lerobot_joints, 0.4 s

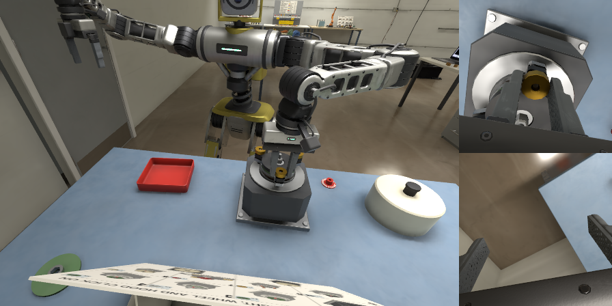R joints 131 80 -103 103 -76 115 -151, 350 -420 332, 0 0 -100, 7 100 0, 110. L joints 95 57 -95 101 93 -88 -118, 451 274 168, 0 -1 -100, 31 -95 1, 29. Torso joints 397. Base. Camera 870 303 498, -76 -30 -57, -38 92 2
{"right_j1.pos": 130.9, "right_j2.pos": 80.0, "right_j3.pos": -102.8, "right_j4.pos": 102.7, "right_j5.pos": -76.4, "right_j6.pos": 114.9, "right_j7.pos": -150.9, "right_grip.pos": 100, "left_j1.pos": 94.8, "left_j2.pos": 56.9, "left_j3.pos": -95.1, "left_j4.pos": 100.6, "left_j5.pos": 92.8, "left_j6.pos": -88.1, "left_j7.pos": -118.2, "left_grip.pos": 26, "t1.pos": 396.7, "forward.pos": 0.0, "left.pos": 0.0, "turn_left.pos": 0.0}

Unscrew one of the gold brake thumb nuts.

{"right_j1.pos": 131.2, "right_j2.pos": 79.6, "right_j3.pos": -102.6, "right_j4.pos": 102.3, "right_j5.pos": -76.2, "right_j6.pos": 115.4, "right_j7.pos": -150.9, "right_grip.pos": 100, "left_j1.pos": 97.6, "left_j2.pos": 56.4, "left_j3.pos": -98.1, "left_j4.pos": 100.3, "left_j5.pos": 94.0, "left_j6.pos": -87.6, "left_j7.pos": -62.6, "left_grip.pos": 17, "t1.pos": 393.2, "forward.pos": -0.2, "left.pos": 0.0, "turn_left.pos": 0.0}
